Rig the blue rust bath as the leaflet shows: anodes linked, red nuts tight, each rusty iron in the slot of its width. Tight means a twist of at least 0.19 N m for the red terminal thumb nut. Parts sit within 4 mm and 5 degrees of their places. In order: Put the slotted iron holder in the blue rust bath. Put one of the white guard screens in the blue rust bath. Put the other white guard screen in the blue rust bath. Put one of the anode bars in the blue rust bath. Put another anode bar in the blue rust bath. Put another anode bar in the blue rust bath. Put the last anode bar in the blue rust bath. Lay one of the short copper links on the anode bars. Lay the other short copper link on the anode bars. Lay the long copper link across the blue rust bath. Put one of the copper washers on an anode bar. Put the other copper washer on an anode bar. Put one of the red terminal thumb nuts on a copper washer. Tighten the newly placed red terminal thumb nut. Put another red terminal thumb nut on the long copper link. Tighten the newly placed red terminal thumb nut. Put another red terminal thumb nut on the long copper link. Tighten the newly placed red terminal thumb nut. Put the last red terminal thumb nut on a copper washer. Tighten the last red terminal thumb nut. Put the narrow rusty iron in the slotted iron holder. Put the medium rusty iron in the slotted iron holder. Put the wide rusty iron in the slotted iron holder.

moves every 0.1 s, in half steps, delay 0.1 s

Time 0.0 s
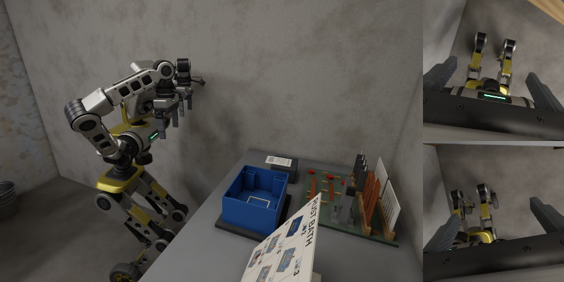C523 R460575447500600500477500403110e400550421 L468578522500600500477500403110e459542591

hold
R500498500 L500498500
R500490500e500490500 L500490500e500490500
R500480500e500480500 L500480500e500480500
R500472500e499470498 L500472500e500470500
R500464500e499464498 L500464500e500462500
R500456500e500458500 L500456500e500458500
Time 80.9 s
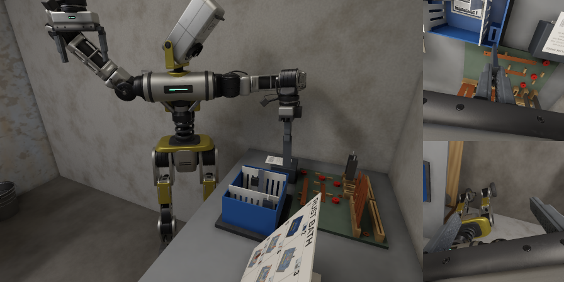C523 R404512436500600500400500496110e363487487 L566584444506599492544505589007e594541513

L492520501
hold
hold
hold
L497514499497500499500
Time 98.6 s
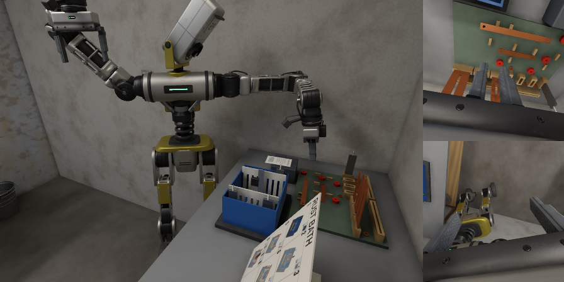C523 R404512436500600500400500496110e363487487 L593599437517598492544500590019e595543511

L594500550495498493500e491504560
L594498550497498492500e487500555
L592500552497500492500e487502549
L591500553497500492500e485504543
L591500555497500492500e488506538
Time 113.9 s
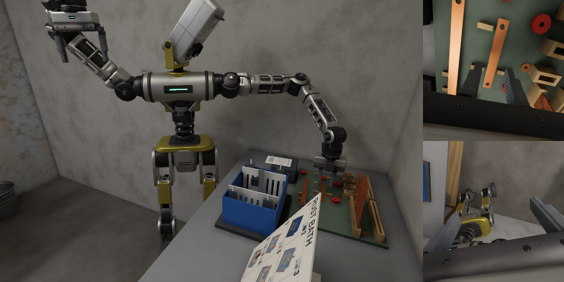C523 R404512436500600500400500496110e363487487 L614637449500600500591500458034e595544507

L500538500
L500536500
L498528501
L500518500
L500510500
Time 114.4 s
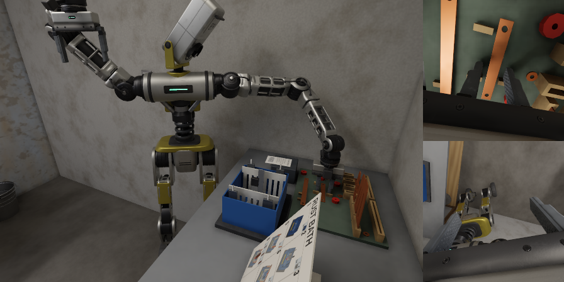C523 R404512436500600500400500496110e363487487 L614646449500600500591500458034e594548504

hold
hold
hold
L500500500500500500466
hold
hold
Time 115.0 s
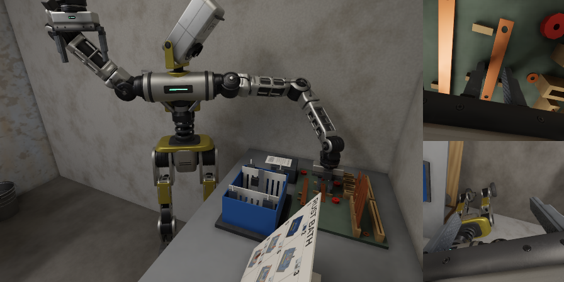C523 R404512436500600500400500496110e363487487 L614647449500600500591500458017e594549504

hold
L500490500
L500474500
L500460500
L500460500
L501470497
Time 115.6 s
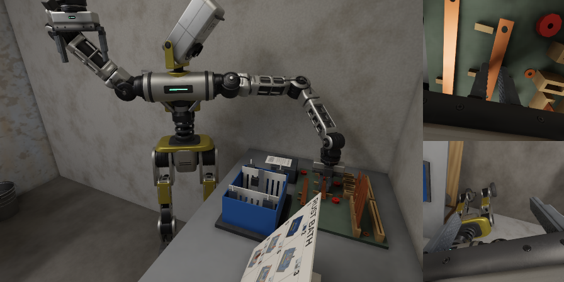C523 R404512436500600500400500496110e363487487 L614642450500600500591500458017e595546506

L500486500
hold
hold
hold
hold
L494474496
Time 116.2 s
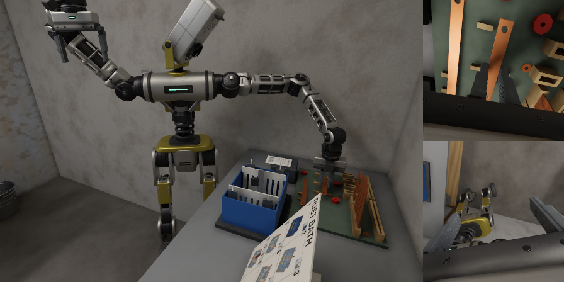C523 R404512436500600500400500496110e363487487 L614638449500600500591500458017e595544507

L485448486500496500500
L463438468500480500500
L444442454500464500500
L433448443500458500500
L430452440500458500500
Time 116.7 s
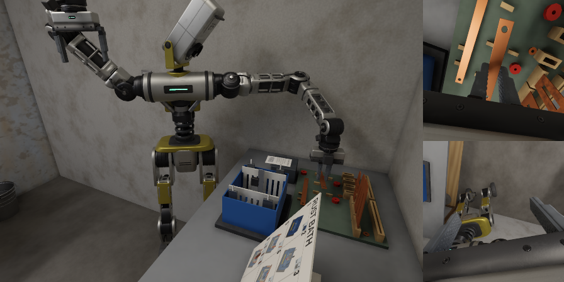C523 R404512436500600500400500496110e363487487 L605625442500600500597500475017e595542508

L428454440500458500500
L426454441500458500500
L425456442500456500500
L421458445500456500500e492522446
L418462448500456500500e488516443
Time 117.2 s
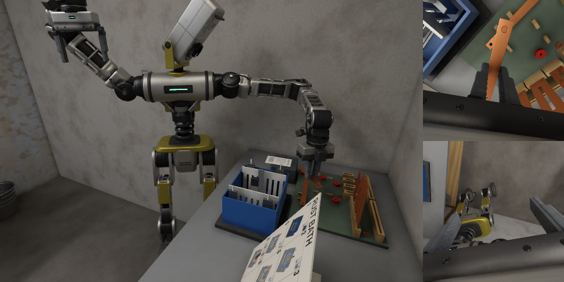C523 R404512436500600500400500496110e363487487 L585612425500600500599499515017e594549498

L415464451498456501500
L411470457501454502500
L410472460501452502500
L406474463500452500500
L403476466500454500500
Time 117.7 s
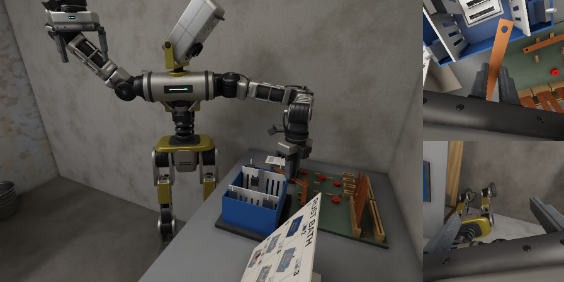C523 R404512436500600500400500496110e363487487 L561603413500600500583500555017e589554481

L402478468500454500500
L403482470500452500500
L405488472500452500500
L413498475500454500500
L441520482500470500500
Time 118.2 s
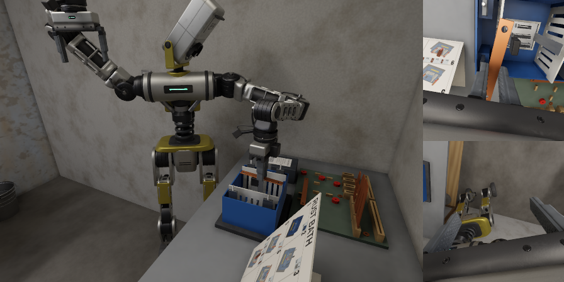C523 R404512436500600500400500496110e363487487 L535599404501600500552499585017e578558462

L473536490
L493528498
L498510501
hold
L500500500
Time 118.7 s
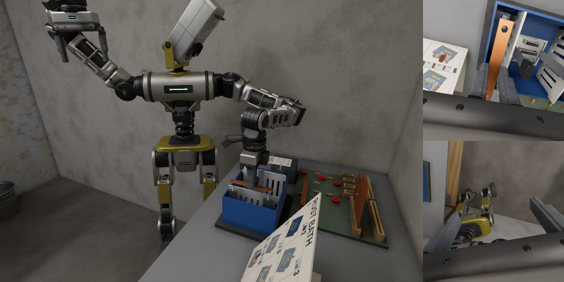C523 R404512436500600500400500496110e363487487 L529604403501600500544500590017e573562458

L500502500
L501512502498500501500
L501520502
L500520500
L500514500
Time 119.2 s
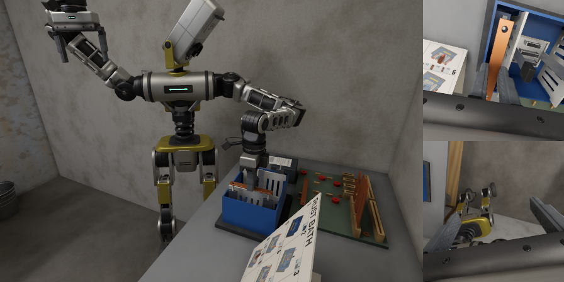C523 R404512436500600500400500496110e363487487 L529607403500600499544500590017e574562458

L500512500
L500510500499498498500
L500506500
hold
hold
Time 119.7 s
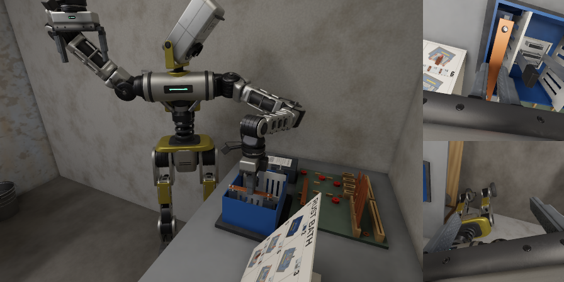C523 R404512436500600500400500496110e363487487 L529610403501600499543500590017e574564459

L500512500e503498503
L500522500
L502516499
L500506500500500500512
hold
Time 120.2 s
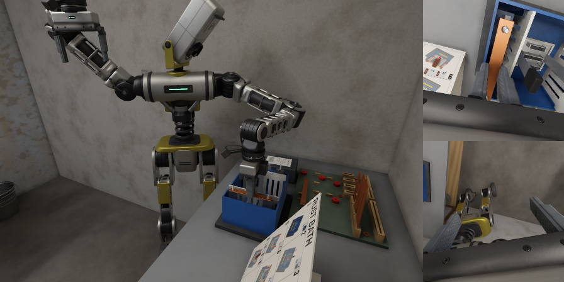C523 R404512436500600500400500496110e363487487 L529613403501600499543500590022e574564459

L500498500
L503476501
L508452504498502501494
L530442513500512500500
L557444523500522500500
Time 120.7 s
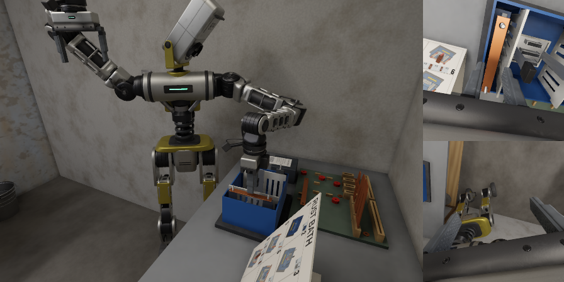C523 R404512436500600500400500496110e363487487 L530606403501600498545501589029e575562459

L576454531501530502500
L588462535501534502500
L592468538502534499500
L592468540502534499500
L592470540502534499500
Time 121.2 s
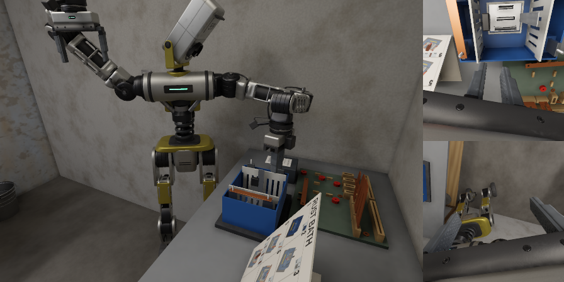C523 R404512436500600500400500496110e363487487 L552595413500600499569501573023e586554473

L594472537500534500500
L594474537500536500500
L596478539500536500500
L596484538500536500500
L596488538500536500500
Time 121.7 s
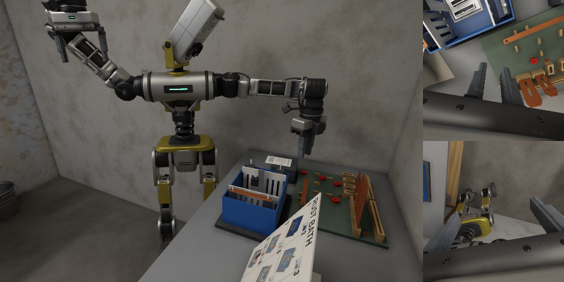C523 R404512436500600500400500496110e363487487 L578588423499600499589501546023e593548491

L596492538501536497500
L597496540501536497500
L597502540500536500500
L596508539500536500500
L596514538499538498500
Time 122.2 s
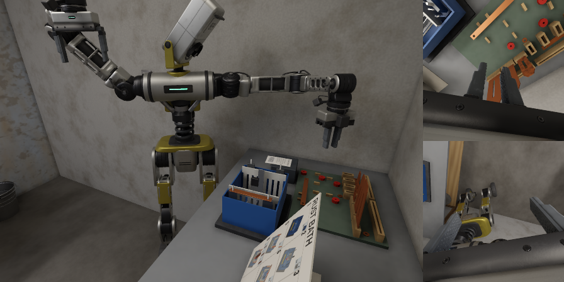C523 R404512436500600500400500496110e363487487 L605587434499600499599501514023e595542505

L596516539499538498500
L594518539502536499500
L594522539502536499500
L596522538499536498500
L594524539499536498500
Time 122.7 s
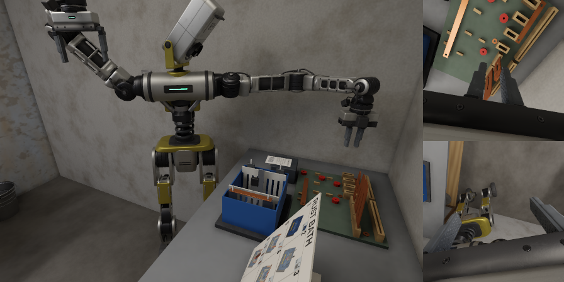C523 R404512436500600500400500496110e363487487 L630592445499600500598501480023e595541508

L587530535499536498500
L576536529501532497500
L548542517501520497500
L523544507
L507530502
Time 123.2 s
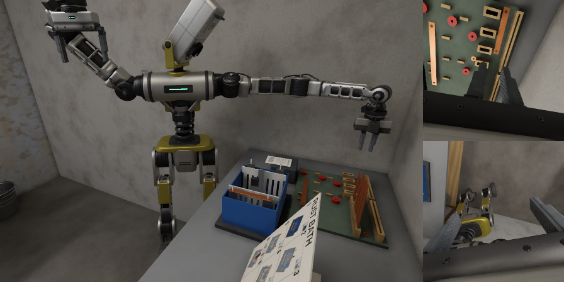C523 R404512436500600500400500496110e363487487 L649601453500600500590500456023e594545500

hold
L499500498500500500500
hold
hold
L500500500
hold
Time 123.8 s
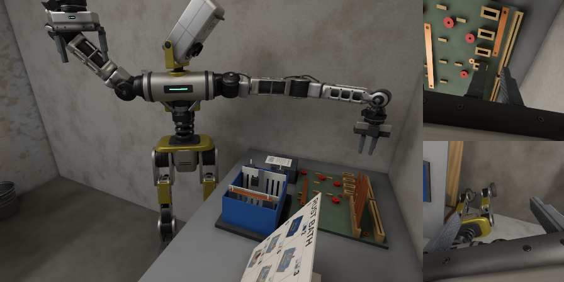C523 R404512436500600500400500496110e363487487 L650604453500600500590500456023e594546499

R500504500 L500504500
R500514500e503512501 L500514500e500510500
R500526500e503528501 L500528500e500526500
R500538500e500540500 L500538500e500538500
R500550500e496544501 L500550500e500542500
R500550500e496544501 L500550500e500544500
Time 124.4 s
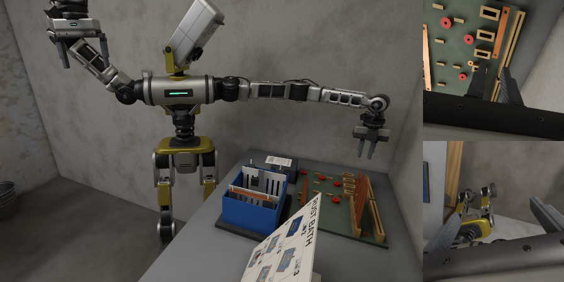C523 R404517436500600500400500496110e363492487 L650609453500600500590500456023e594551499

R500542500e500542500 L500542500e500542500
R500542500e500542500 L500542500e500542500
R500542500e500542500 L500542500e500542500
R500540500e500540500 L500540500e500542500
R500540500e500540500 L500540500e500540500
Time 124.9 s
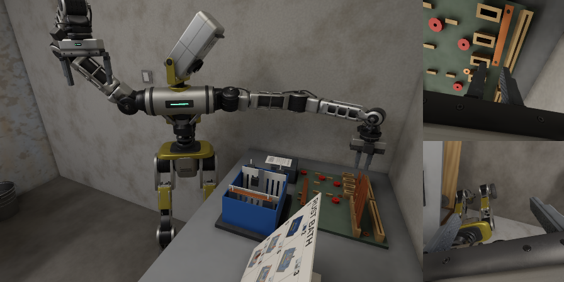C523 R404530436500600500400500496110e362504487 L650622453500600500590500456023e594563499

R500542500e500540500 L500542500e500540500
R499540498e500540500 L500538500e500540500
R500538500e502540499 L500536500e500540500
R500534500e504540499 L500534500e500540500
R500524500e506534498 L500526500e501536502
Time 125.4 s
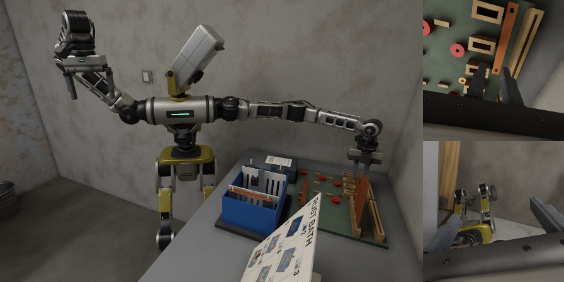C523 R404541436500600500400500496110e362515487 L650633453500600500590500456023e594574499

L500512500
hold
R500502500
hold
hold
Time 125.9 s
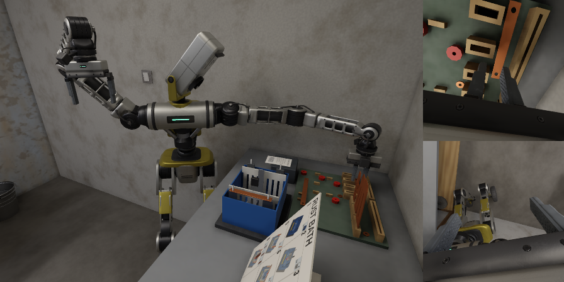C523 R404544436500600500400500496110e363519487 L650636453500600500590500456023e594579499

L498524501
L496544501
L498544501
L497534499
L500524500
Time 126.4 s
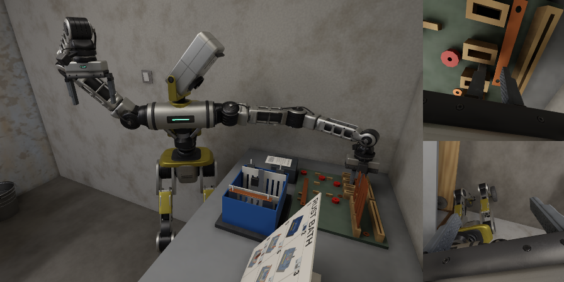C523 R404544436500600500400500496110e363519487 L649643453500600500590500456023e594580499

L500516500
L500508500
hold
L492506503500500500500
L487506507
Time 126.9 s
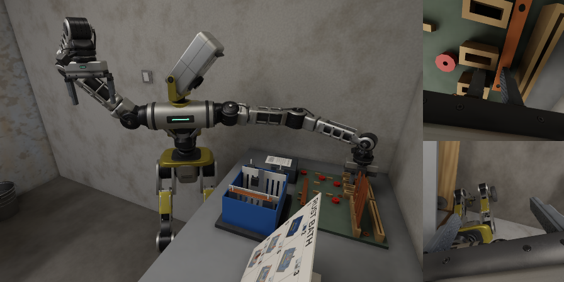C523 R403544436500600500400500496110e363519487 L649646453500600500590500456023e594581499

L489506506
L494504502
L498496501
L504486499
L516482492
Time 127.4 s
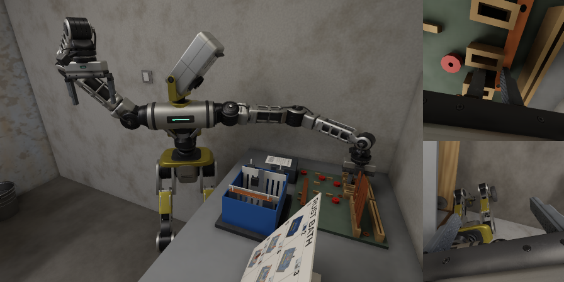C523 R404544436500600500400500496110e363519487 L647646454500600500590500456023e594579502

L521488488
L514496491
hold
hold
hold
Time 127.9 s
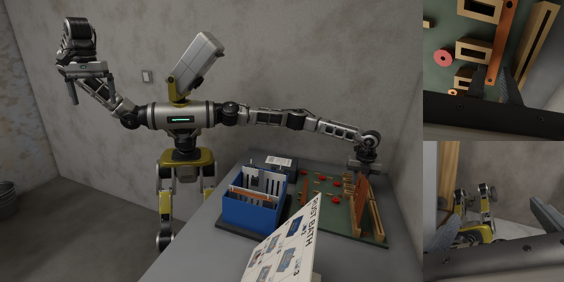C523 R404544436500600500400500496110e363519487 L651643452500600500590500456023e594581496

L503508501
L503518501500498500500
L500520500
L500516500
hold
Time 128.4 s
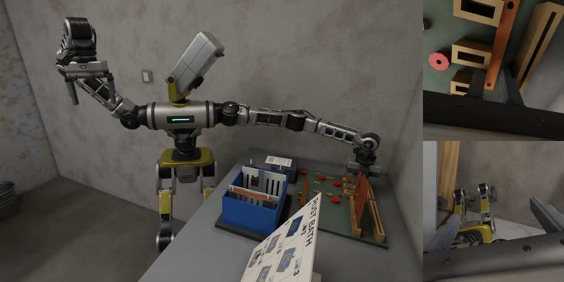C523 R404544436500600500400500496110e363519487 L651646453500600500590500457023e593582495

hold
L500502500500500500477
hold
hold
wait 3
L500492500
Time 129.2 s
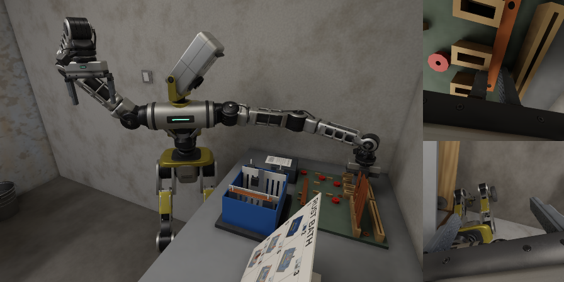C523 R404544436500600500400500496110e363519487 L651647453500600500590500457017e593582495

L502474499
L502460499
L502456499
L500464500
hold
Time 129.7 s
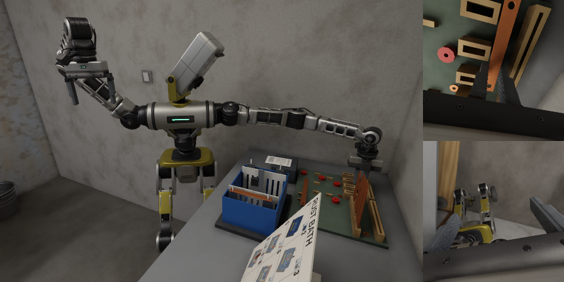C523 R404544436500600500400500496110e363519487 L651638452500600500590500457017e594581496

hold
hold
hold
R500498500 L500498500
R500492500e501492502 L500492500e499492498
R500480500e500480500 L500480500e499478498
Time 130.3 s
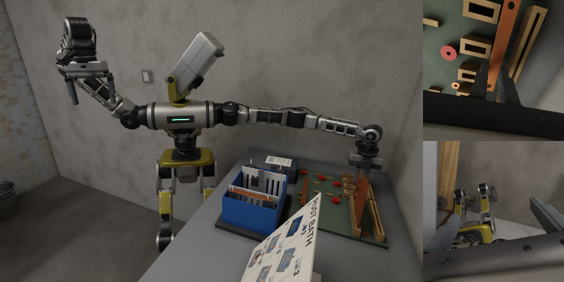C523 R404544436500600500400500496110e363519487 L651637453500600500590500457017e594580496

R500466500e500466500 L500466500e500464500
R500456500e502458499 L500454500e500458500
R500446500e504454501 L500446500e500456500
R500450500e503456501 L500450500e500456500
R500458500e500458500 L500458500e500458500
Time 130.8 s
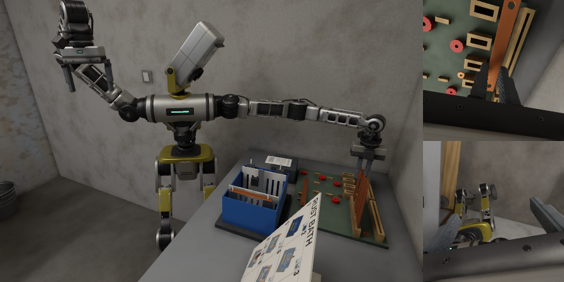C523 R404532436500600500400500496110e364510487 L651626452500600500590500457017e594571496

R500462500e498460501 L500460500e500460500
R500458500e500458500 L500458500e500458500
R500460500e500458500 L500460500e499458498
R500460500e500460500 L500460500e499458498
R500462500e500462500 L500460500e500460500
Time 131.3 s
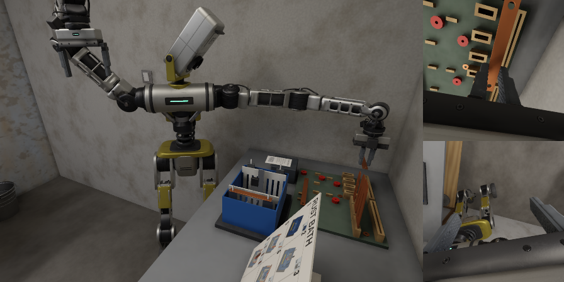C523 R404521436500600500400500496110e364498487 L651615453500600500590500457017e594559496

R500462500e500462500 L500460500e500462500
R500464500e498462501 L500462500e500462500
R500470500e496464501 L500470500e499462498
R500482500e494474500 L500484500e499474498
hold
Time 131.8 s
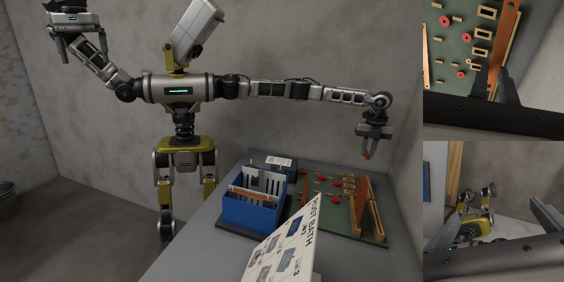C523 R404512436500600500400500496110e363488487 L651605453500600500590500457017e594549496

L500500500
hold
hold
hold
L489474500500498500500
L474452498500492500500
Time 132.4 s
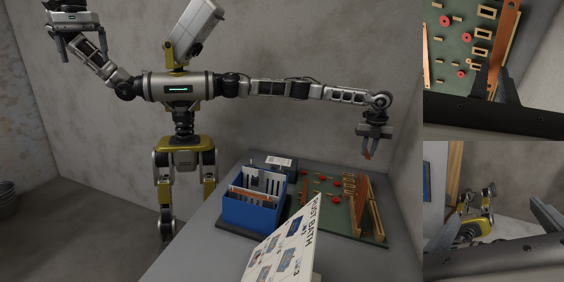C523 R404512436500600500400500496110e363487487 L651605452500600500590500457017e594547496

L448458497500476500500
R498500501 L422478495500460500500
L405492495501452502500
L394496495499450503500
L392498493501450502500
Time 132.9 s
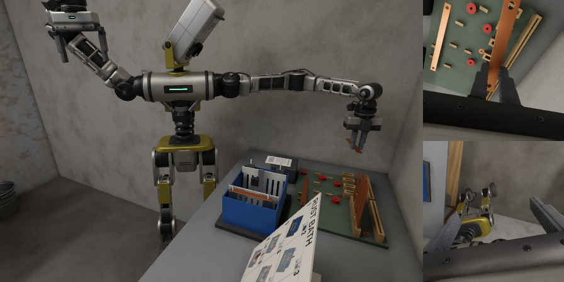C523 R404512436500600500400500496110e363487487 L635597451501600500598499482017e594540511

L392500495501448502500e496488531
L394500493499448503500
L394498493499450503500
L394498493501450502500
L394500493501450502500
